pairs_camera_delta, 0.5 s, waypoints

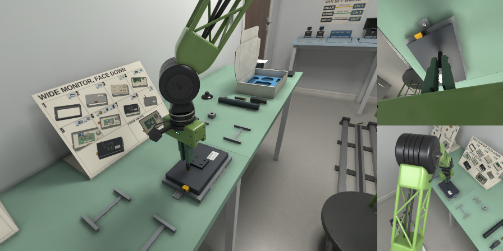R -4 103 556, 8 85 52, -73 -31 61, 9. Base. Camera 1246, -8 -85 -52

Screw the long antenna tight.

position x=+0 y=-1 z=+0 rotation rx=+0.0 ry=-0.1 rz=+0.0 grip=+15 | base forward=+0 left=+0 turn_left=+0.0
